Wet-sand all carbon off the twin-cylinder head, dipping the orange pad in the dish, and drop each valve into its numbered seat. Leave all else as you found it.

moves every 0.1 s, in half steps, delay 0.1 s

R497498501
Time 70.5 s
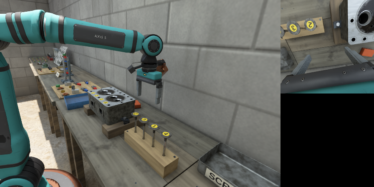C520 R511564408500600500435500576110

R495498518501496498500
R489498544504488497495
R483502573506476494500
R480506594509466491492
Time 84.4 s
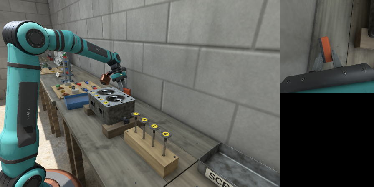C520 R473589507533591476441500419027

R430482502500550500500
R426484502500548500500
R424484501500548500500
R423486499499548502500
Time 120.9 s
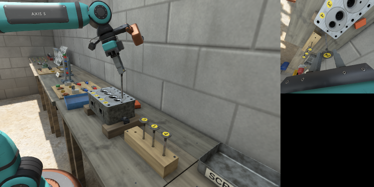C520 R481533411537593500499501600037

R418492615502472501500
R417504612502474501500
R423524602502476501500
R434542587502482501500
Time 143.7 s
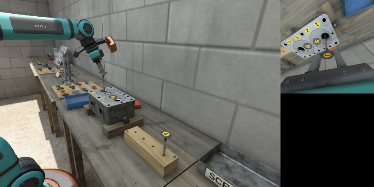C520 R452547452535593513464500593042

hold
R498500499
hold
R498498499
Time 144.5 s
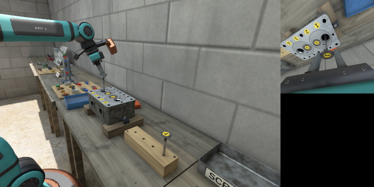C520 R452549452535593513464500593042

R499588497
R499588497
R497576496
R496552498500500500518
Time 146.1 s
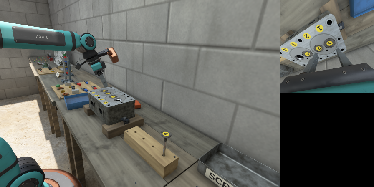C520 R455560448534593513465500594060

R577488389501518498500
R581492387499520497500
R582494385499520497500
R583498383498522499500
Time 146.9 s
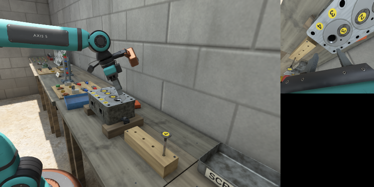C520 R481558412536593506487499599060

R582502385498526499500
R580502384498526499500
R580504384498524499500
R581504382498524499500
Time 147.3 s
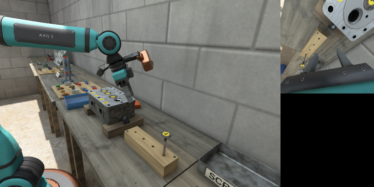C520 R495558393537593500501499600060

R583504383498524499500
R583504383498522499500
R582504385498520499500
R578506388498518499500
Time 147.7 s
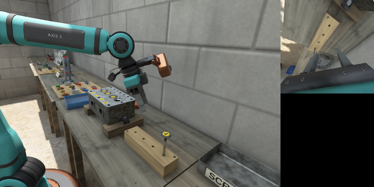C520 R508559374536593496514499599060

R575506393498516499500
R563504411498512499500
R547502432498510499500
R528500458
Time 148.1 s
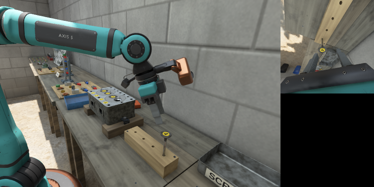C520 R521560357536593492523499597060

hold
hold
hold
hold
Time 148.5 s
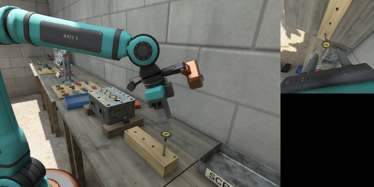C520 R524561352535593491526500597060

hold
hold
R496496503
hold
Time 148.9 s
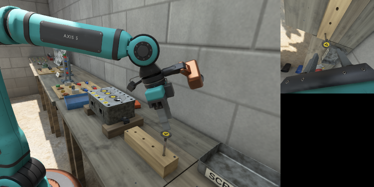C520 R525561351536593491526500597060

hold
hold
hold
R497516501500500500492
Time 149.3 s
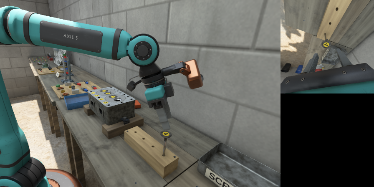C520 R524561352536593491526500597060

R497534501500500500487
R497550501
R497554501
R497548501
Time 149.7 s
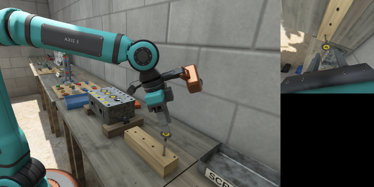C520 R524565352535593491526500597047

R496538503
R497522501
hold
hold
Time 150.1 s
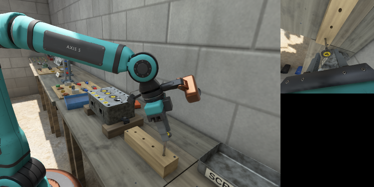C520 R524573352535593491526500597047

R497498501499500497460
R497498501498500499460
R497498501500500500460
R497496501500500500490
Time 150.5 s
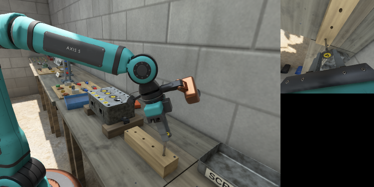C520 R524573352536593490526500597037

R498496499500500500490
R497496501500500500490
hold
hold
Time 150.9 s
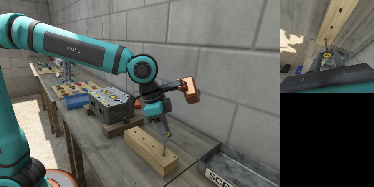C520 R524573352536593490526500597037

hold
hold
R498470499
R498442499
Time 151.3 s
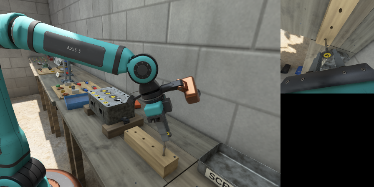C520 R524573352536593490526500597037

R496414500
R493404505
R479408525501498498500
R463420550500494500500
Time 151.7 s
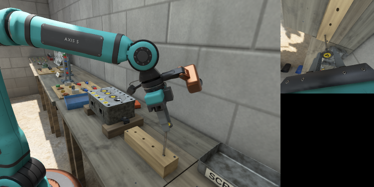C520 R524562352536593490526500597037

R442430576500492500500
R431436592500490500500
R423440602500488500500
R421446605500486500500
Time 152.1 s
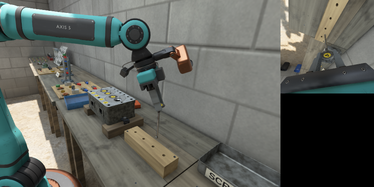C520 R517550363536593491522500597037

R419450609500486500500
R418452610502484501500
R418456610502484501500
R418458610502484501500
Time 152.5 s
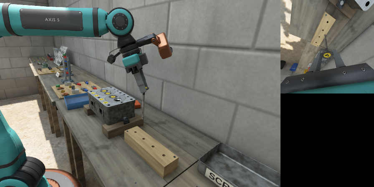C520 R504542380537593494515501599037

R417462612502484501500
R417466614502486501500
R416474616502486501500
R417482614502486501500
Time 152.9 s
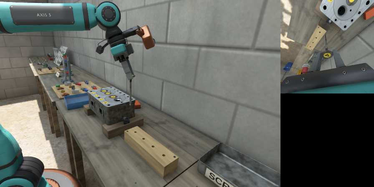C520 R491535399537593497506501600037

R422500603502488501500
R433518589
R455534560502494501500
R474542534
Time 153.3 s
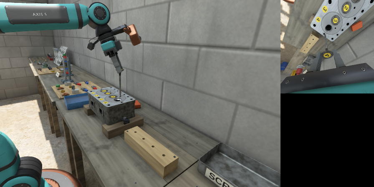C520 R479534416537593499499501600037

R491532513
hold
R498504499
hold
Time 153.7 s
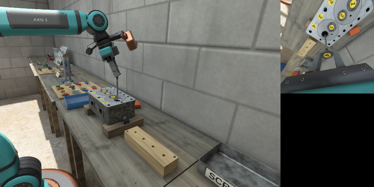C520 R476540421537593501498500600037

hold
R498498499
hold
hold
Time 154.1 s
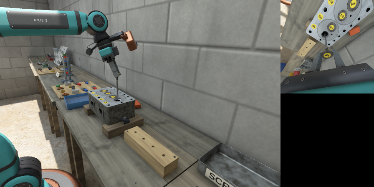C520 R476540421537593501498500600037

R499498497
hold
hold
hold
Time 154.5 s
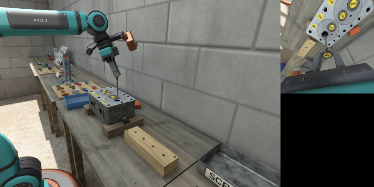C520 R476540421537593501498500600037

R498514499501500498500
R496528498
R496536498
R496534498
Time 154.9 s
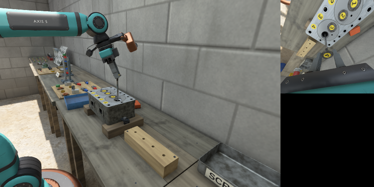C520 R476542421537593501498500600037

R498528499
R498522499
R498514499
hold
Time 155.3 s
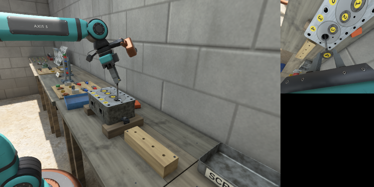C520 R476548421537593501498500600037

hold
hold
R498524499
R498550499
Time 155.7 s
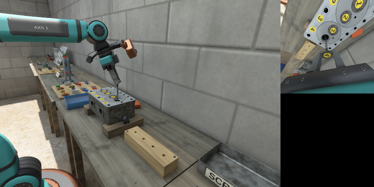C520 R476549421537593501498500600037

R498580499
R498592499
R496584498
R496566498500500500523
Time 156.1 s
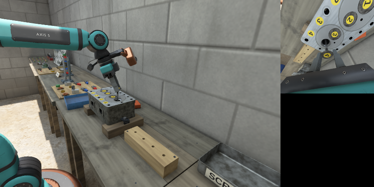C520 R476560421537593501498500600037

R497538496
R498518499
hold
R498500499
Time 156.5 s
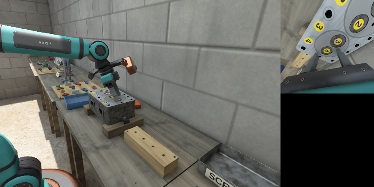C520 R476569421537593501498500600060

hold
hold
R498474499
R495448497501500498512
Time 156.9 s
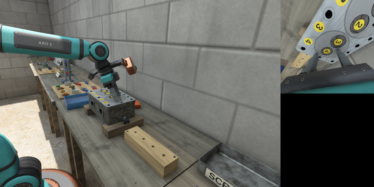C520 R476569421537593501498500600060

R479426488
R457416479500500500540
R431416464500500500536
R411416455500500500517
